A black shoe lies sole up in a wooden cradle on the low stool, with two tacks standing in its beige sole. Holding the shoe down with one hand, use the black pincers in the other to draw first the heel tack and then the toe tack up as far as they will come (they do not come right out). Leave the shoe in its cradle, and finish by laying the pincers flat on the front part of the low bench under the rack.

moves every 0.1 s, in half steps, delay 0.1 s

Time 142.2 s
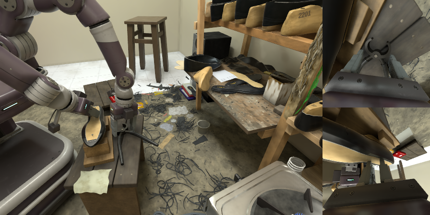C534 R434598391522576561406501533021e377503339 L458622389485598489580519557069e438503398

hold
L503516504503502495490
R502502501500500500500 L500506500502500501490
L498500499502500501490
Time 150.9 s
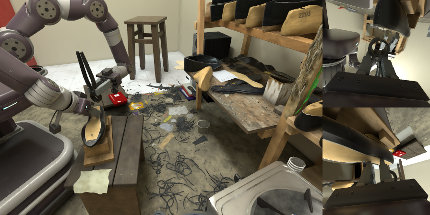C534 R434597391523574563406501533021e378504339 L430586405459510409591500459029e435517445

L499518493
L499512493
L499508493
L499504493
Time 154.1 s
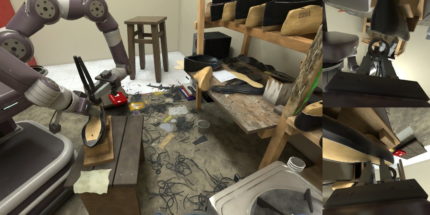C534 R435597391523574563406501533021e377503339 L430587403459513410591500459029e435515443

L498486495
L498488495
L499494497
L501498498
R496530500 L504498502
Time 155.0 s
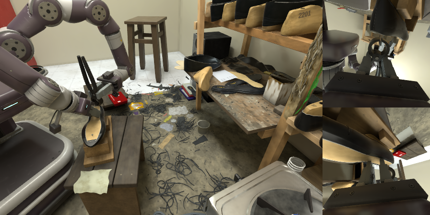C534 R435597391523575562406501533021e377503339 L432587405459509409591500459029e436518445

R502482496498512504500 L527480505
R503470495499522502500 L523482494500504500500
R504470493497532501500 L518486483500508500500
R505478491497536501500 L515490472498510499500
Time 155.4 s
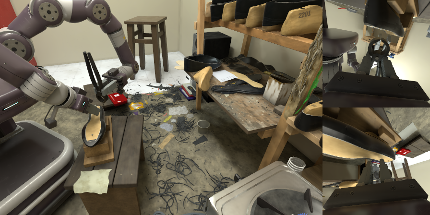C534 R435593390531576557412500548021e373498339 L437584404456510411590501456029e438517442

R508486489499536502500 L513492468498510499500
R508494486499536502500 L512494465500510500500
R509496484499538502500 L512494465500510500500
R508498481498538504500 L512494465500510500500
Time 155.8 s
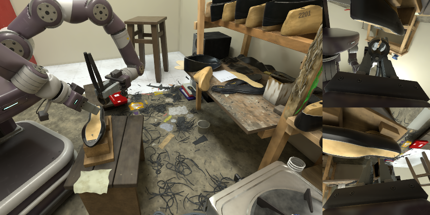C534 R437591387543577546429498570021e368496340 L440583397449510414586500449029e442516434

R508498481496538503500 L512494465499510502500
R507498483497538501500 L512494465499510502500
R509496484499538502500 L514494466498510499500
R507496483499538502500 L514494466498512499500
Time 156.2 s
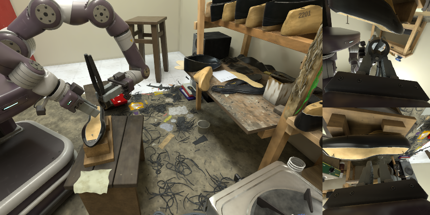C534 R439591384553579531452498587021e366496342 L444582389442509419582500442029e446517427

R507498483497536501500 L512496465500512500500
R505498482497536501500 L512494465500510500500
R506496480497538501500 L511494467500510500500
R505496482499538502500e501504514 L513494468500510500500
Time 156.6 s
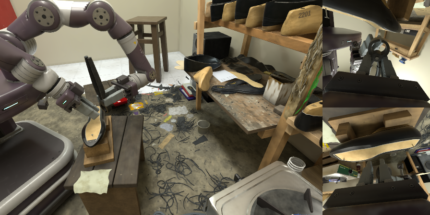C534 R441591380558580515478498597021e365496345 L446582382435509424576501435029e448518419

R505496482499538502500e503506515 L514494466500510500500
R503498481497538501500e507506517 L512494465498510499500
R504500484497536501500e510508519 L512494465498510499500
R502508488499534502500e510516519 L514494466500512500500e507508483
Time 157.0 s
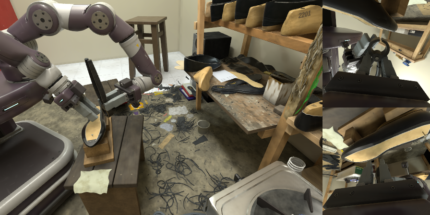C534 R442591376558581497506499600021e366497348 L449581374430509430571500429029e450520412

R499514490499532502500e512522520 L511494467500512500500e509506484
R499518493497526501500e507510513 L505496469499508502500e506512472
R499518497497516501500 L500498470499506502500
R498520499500508500500 L491502475
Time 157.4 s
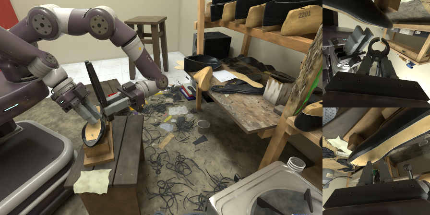C534 R442595375555582486525500597021e369501352 L451581367425509435566501425029e452522405

R501516498 L482504479
R501516498 L478506481
R501524498 L482508483
R501526498 L486506488
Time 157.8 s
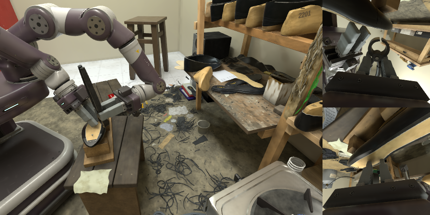C534 R442596375556582485526500596022e369502353 L447582363425509435565500424029e451522402

R502530496 L490502493
L496500495
hold
R500500500500500500500 L502498501
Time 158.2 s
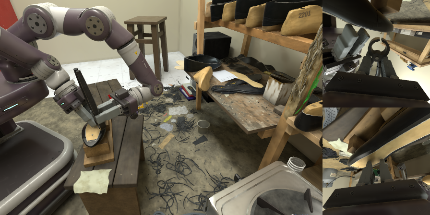C534 R442596375556581484526501596022e369503353 L446583362425509435565500424029e451522401

hold
hold
hold
hold
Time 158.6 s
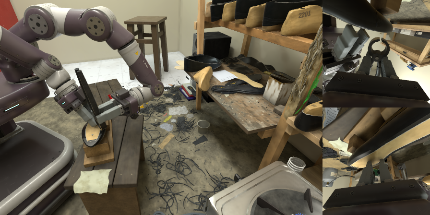C534 R442596375555581483527502596021e369502353 L446583362425509435565501424029e451522402

R500502500 L495498497
R501506498 L491498495
R501508498 L492498493
R501512498 L492498493
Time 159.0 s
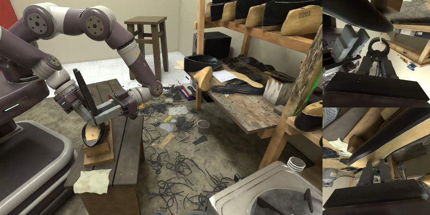C534 R442596375556581483527502596021e369502353 L445583361425509435565500424029e451521401

R501516498
hold
R501518498
hold
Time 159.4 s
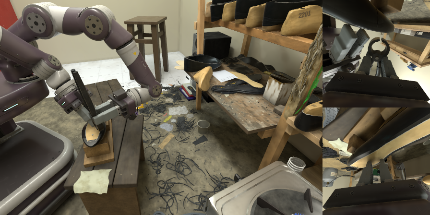C534 R442596375556581483527502596022e369503354 L444583361425509435565500424029e451521401

hold
L499502497
R501520498 L497506496
R501524498 L496510495
R501528498 L496512495
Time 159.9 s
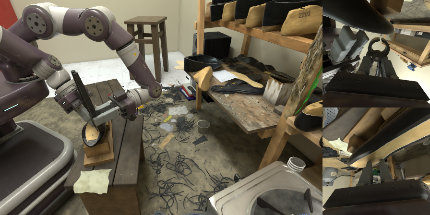C534 R442596375556581482527503596022e369503354 L444584360425509435565500424029e451522400

R501530498 L497508494
R501532498 L495504493
L493502492
L495502493
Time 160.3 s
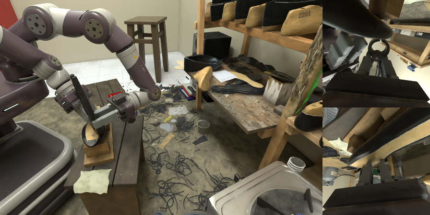C534 R442596375556581482527503596022e370503354 L443586359425509435565500424029e451523399

L495502493
L493500492
L494500494
L497500496
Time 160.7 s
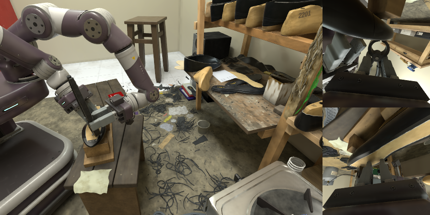C534 R442596375556581482527503596022e370503354 L441586357425509435565500424029e451523398

hold
hold
L497500496
L496500495
L494500494
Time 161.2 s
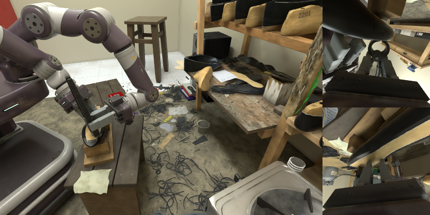C534 R442596375556581481527503596022e370503354 L441586357425510435565500424029e451522398

hold
hold
L496498495
L497494496
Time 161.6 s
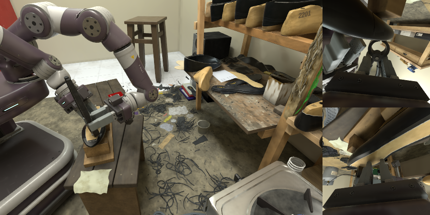C534 R442596375556581481527503596022e369503354 L441586357425511435565500424029e451522398

L497490496
L497488496
L496484495
L497480496
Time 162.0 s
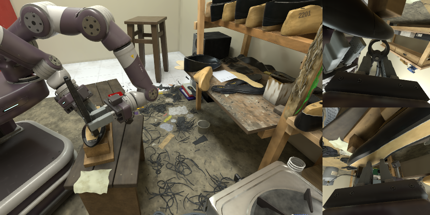C534 R442596375556581481527503596022e369503354 L441586357425512435565501424029e450521398

R500500500500500500500 L500498500499500502500
hold
hold
hold
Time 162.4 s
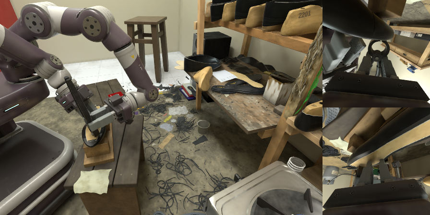C534 R443596375556581480527504596021e370503355 L441586357425511435565501424029e450521398

hold
R500504500504498500500 L498496499
R501508498506498501500 L496496498
R501512498506498501500
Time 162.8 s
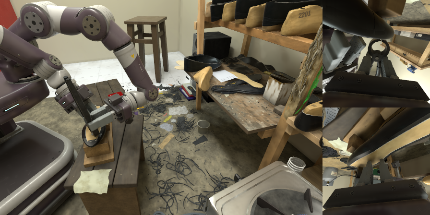C534 R443596375556581483527502596021e370502354 L441586357425512435565501424029e450520398

R501516498506498501500
R502516496504498500500
hold
hold
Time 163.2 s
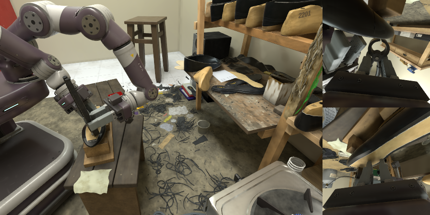C534 R443596375556582484526500596021e370502353 L441586357425512435565501424029e450520398

R502518496
R504522497 L496496498
R504524497 L496494498
R504526497 L497490496
L497488496
L496484498
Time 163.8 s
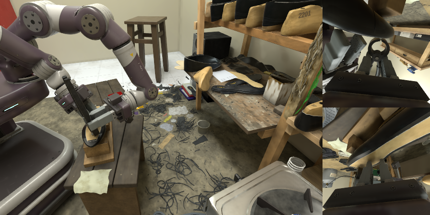C534 R443596375556582484526501596022e370502354 L441586357425513435565501424029e450519398

R500500500500500500500 L500498500499500502500
L500498500499500502500
hold
hold
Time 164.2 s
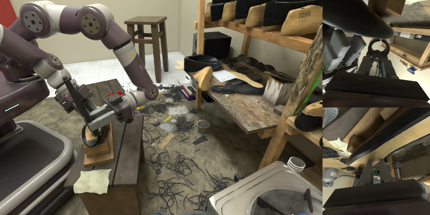C534 R443596375555582483527502596021e370502354 L441586357425513435565501424029e450519398

hold
R501506498503500499500 L497498501495502504500
R501512498503498499500 L497498501492504507500
R502518496504498500500
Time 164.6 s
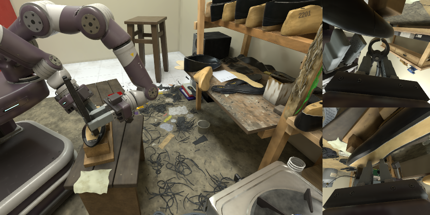C534 R443596375556582484527501596021e370502354 L441586357424511436565500424029e451521398

R504524497 L496498498
R504526497
R500500500500500500500 L500498500500500500500
hold
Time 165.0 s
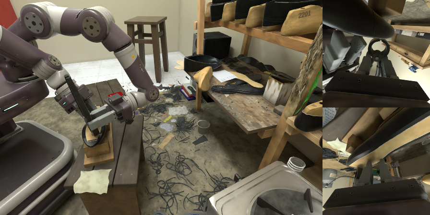C534 R443596375556582484526501596021e370502354 L441586357424510436564500423029e451522398

hold
hold
hold
hold
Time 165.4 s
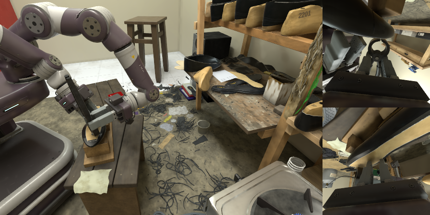C534 R443596375556582484527501596021e370502354 L441586357424510436564500423029e451521398

R501504498 L498496499
R501510498
R501514498 L496494498
R501518498
R501520498
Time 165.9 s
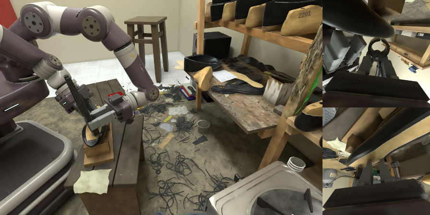C534 R443596375556581484527501596022e370502354 L441586357424511436564500423029e450521398

hold
hold
R502520496 L496488498
R502522496 L496484498
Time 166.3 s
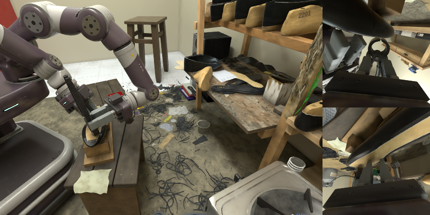C534 R443596375556581483527502596022e370502354 L441586357424512436564500423029e450520398

R502524496 L496480498
R498498499500500500500 L498498499500500500500
hold
hold
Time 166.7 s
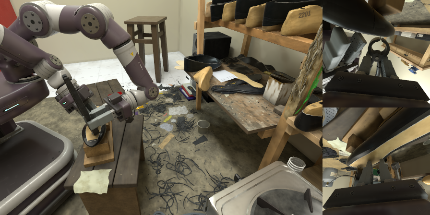C534 R443596375555581482527503596021e370502354 L441586357424513436564500423029e450520398

hold
hold
hold
R500502500 L500496500498500504500
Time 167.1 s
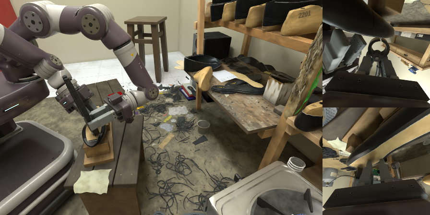C534 R443596375556581483527502596021e370502354 L441586357424513436564500423029e450520398

R500504500503498499500
R500508500 L498494499495500504500
R501512498 L496494498495500504500
R503516499504498502500 L496492498
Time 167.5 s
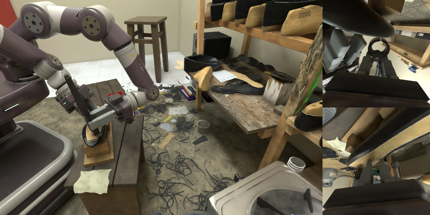C534 R443596375556581484527501596022e370502354 L442585357424510436564500423029e450521398

R503518499 L495490497
R501520498 L495490497
L495488497497500505500
L495484497
L495482497
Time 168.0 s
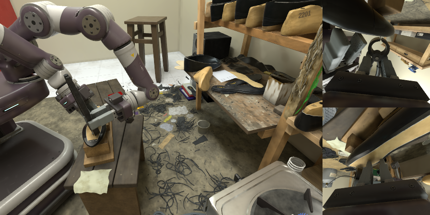C534 R444596375556582484526501596022e371502354 L442585357424511436565500424029e450520398

L495480497
L495478497
hold
L496480495
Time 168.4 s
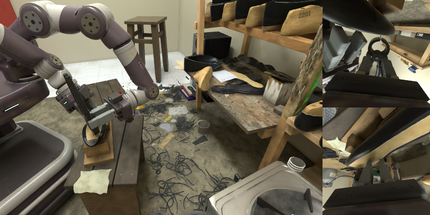C534 R444596376555582484526501596022e371502354 L441584357424512436565500424029e450519398

R498498499500500500500 L498498499500500500500
hold
hold
hold
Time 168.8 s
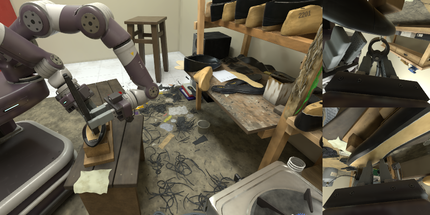C534 R444596375555582483527502596021e371502354 L441584357424512436565500424029e450519398

R500498500
hold
L500496500
L503498504
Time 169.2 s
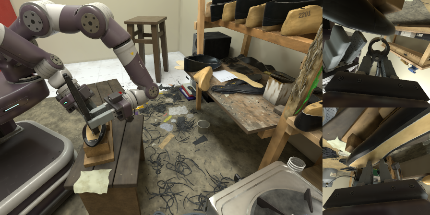C534 R444596376555582483526502596021e371502354 L441584357424512436565500424029e450519398

L506500506
L509500509
L510498510
L510498507
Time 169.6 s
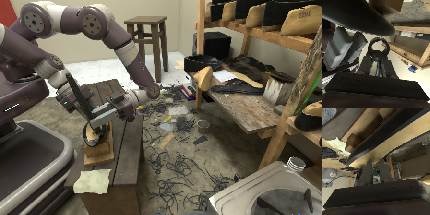C534 R444596376555582484526502596021e371502354 L443585359424512436565500424029e451520399

L506498506
hold
hold
hold
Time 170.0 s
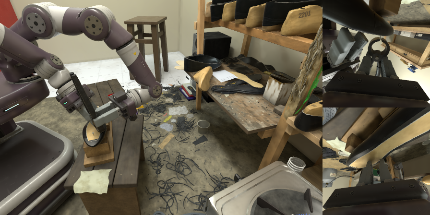C534 R444596376555582484526502596021e371502354 L444585360424512436565500424029e451521400

hold
hold
L498496499
hold
L497496501
L497496501
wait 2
L502494501
R497496501 L504490505
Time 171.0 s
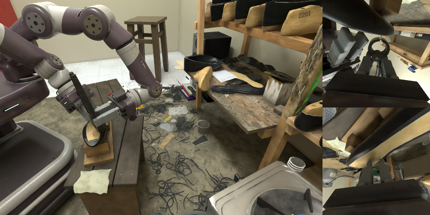C534 R444596376555582484526502596021e371502354 L444584360424512436565500424029e451520400

R498488499 L510478507501496498500
R500478500 L514468512505494496500
R498466499 L521464516507492492500
R496458495500500500540 L525466516510490490500
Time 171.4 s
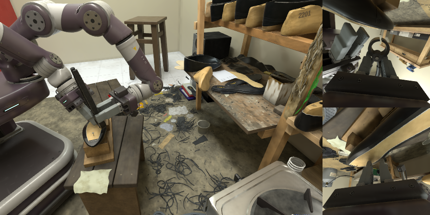C534 R444593376555582484526501596021e370499353 L447580362427516434567500426029e449514403

R489452483500500500540 L529478513514486487500
R482450470500500500540 L531490514515482485500
R474452456500500500537 L534504514516480483500
R467454444 L535514512518478483500
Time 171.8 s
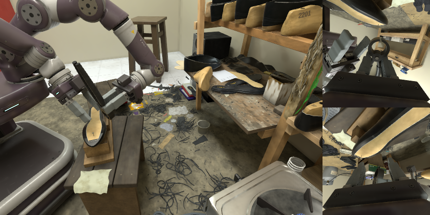C534 R441583371556582484526501597080e364490348 L454577366438530428576500435029e446506407

R462454436 L535516510519478481500
R460456435 L535516510520478479500
R462458439 L535516512520478479500
R469462444e468458467 L535516514519476481500e488484505
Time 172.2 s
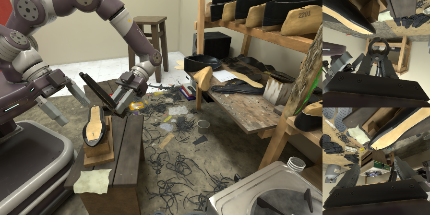C534 R433574358556581484526501597094e354481338 L462581368456549425586497448029e442500409

R475472457 L535516514519476481500
R483482473 L537516515520478479500
R491490488 L535516514519478481500
R496496495 L537514515518478480500
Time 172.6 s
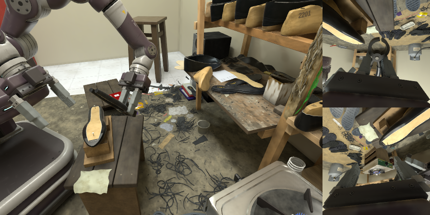C534 R429568350556581484526501597094e350476334 L471585372478565428592490463029e438495410

L537514515518478480500
L537512515519478481500
L537512515519478481500
L536512517519478481500
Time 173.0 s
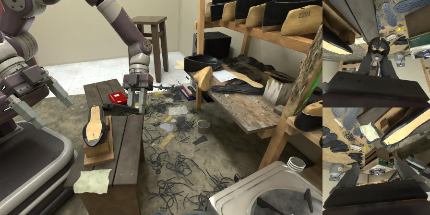C534 R429568350556582484526502597094e350476334 L480589375500577436596481477029e435491409

L538512518518478480500
L536512517518478480500
L538512518520476479500
L538510518520476479500
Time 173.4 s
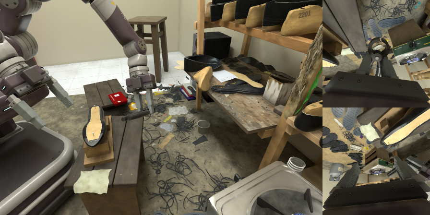C534 R429568350556582484526502597094e350476334 L488592379523584450595469491029e432489406

L538508518518478480500
L537508520518478480500
L537508520519478478500
L541506520519478478500
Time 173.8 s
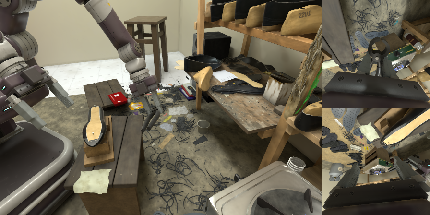C534 R429568350555582484526502597094e350476334 L496595384543585469590456502029e430491402

L549500522518480480500
L561492522515482481500
L578482524512484482500
L591474524509486482500
